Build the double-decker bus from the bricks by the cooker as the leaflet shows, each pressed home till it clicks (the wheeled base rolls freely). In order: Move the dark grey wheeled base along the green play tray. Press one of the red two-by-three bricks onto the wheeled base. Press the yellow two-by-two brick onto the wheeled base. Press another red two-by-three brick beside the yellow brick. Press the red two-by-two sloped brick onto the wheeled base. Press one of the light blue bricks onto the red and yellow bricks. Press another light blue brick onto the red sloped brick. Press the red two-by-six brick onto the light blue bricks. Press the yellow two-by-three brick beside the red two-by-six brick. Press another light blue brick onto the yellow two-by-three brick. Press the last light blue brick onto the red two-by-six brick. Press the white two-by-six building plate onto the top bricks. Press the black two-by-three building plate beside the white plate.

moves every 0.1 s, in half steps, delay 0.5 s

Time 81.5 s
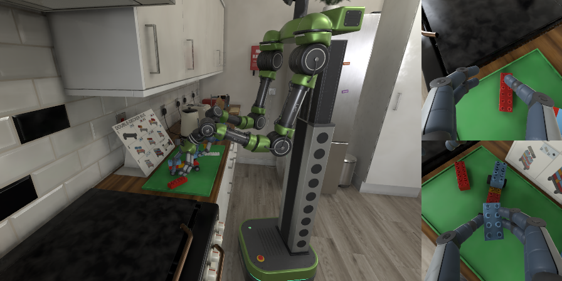C521 R476614501440577479449483584023t500480645i512519646m488522647e569590574 L460615454464578448428513569044t500531645i512470647m488470647e576591477

Rt500516494i500487495m500482494
hold
R503498500t500517494
hold
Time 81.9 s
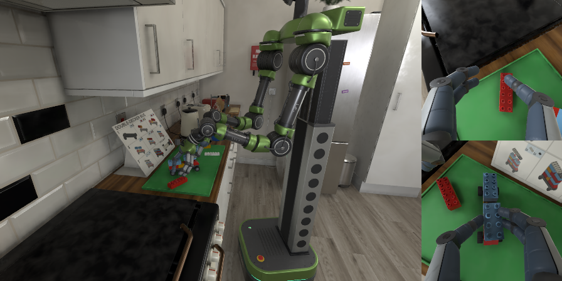C521 R467616496435575493468481593023t500480644i512519646m488522647e565588569 L460615454464578448428512569044t500531645i512470647m488470647e576591477

hold
hold
hold
hold
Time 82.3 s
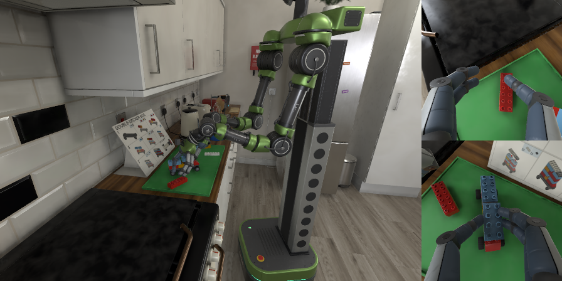C521 R467617496434575494470481593023t500480645i512519646m488522647e565588569 L460615454464578448428512569044t500531645i512470647m488470647e576591477

R507500505499498498500
R511502507499496496500
R512504508499494496500
R511504507
R510502505499496498500
R507502505
R504504502
R501506502
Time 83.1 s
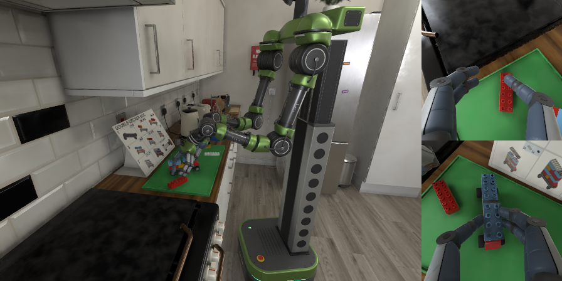C521 R468617497436576492467482593023t500480645i512519646m488522647e565588570 L460615454464578448428512569044t500531645i512470647m488470647e576591477

R501508502
R501510502
R503516500503500500500
R503522500504500502500t500519493i500485495m500480493
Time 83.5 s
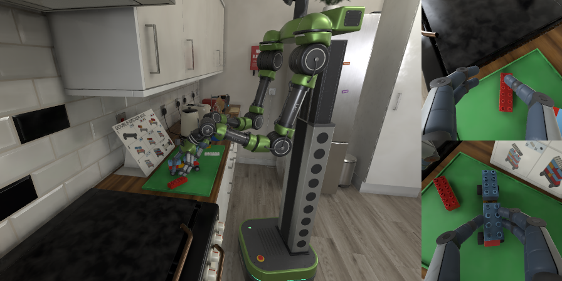C521 R469618497436577491466483592023t500480645i512519646m488522647e566589570 L460615454464578448428512569044t500531645i512470647m488470647e576591477

R503528500507500502500t500522491i500483493m500478491
R504536502508500501500t500524489i500480492m500476490
R506542500510500499500t500525488m500477491
R504544502t500526488i500479492m500476491
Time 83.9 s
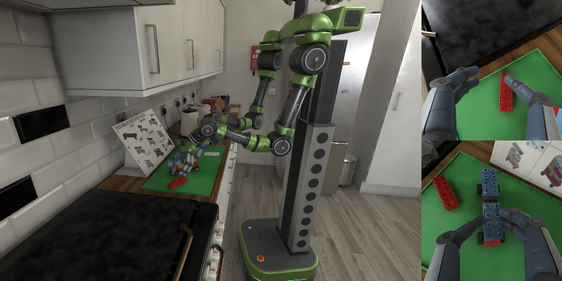C521 R469619497436576491466483593023t500480645i512519646m488522647e566589570 L460614454464578448428512569044t500531645i512470647m488470647e576591477

R505542503506500498500t500526487i500477491m500474490
hold
R505540506
hold
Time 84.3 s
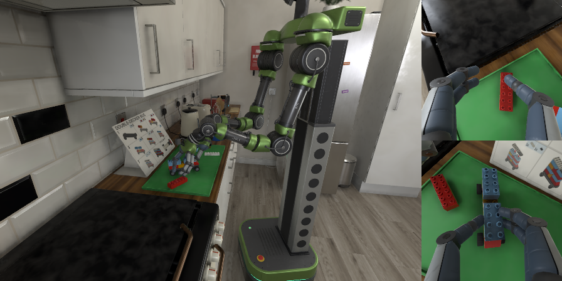C521 R469620496434575493467479592023t500482644i512521646m488523646e566588570 L460614455464578448428512569044t500531645i512470647m488470647e576591477

hold
hold
hold
R504520507497498490500t500522490i500477493m500475492
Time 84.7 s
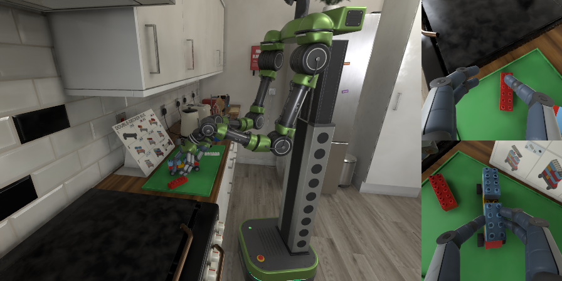C521 R469620496432573495468476592023t500483642i512522646m488524646e566588569 L461614455464578448428512569044t500531645i512470647m488470647e576591477

R502502509490498488500t500510496i500489497m500488497
R502498509488498489500t500499500i500500501m500500501
Rt500499500i500502500m500502500
R501498504t500499500i500504501m500503500
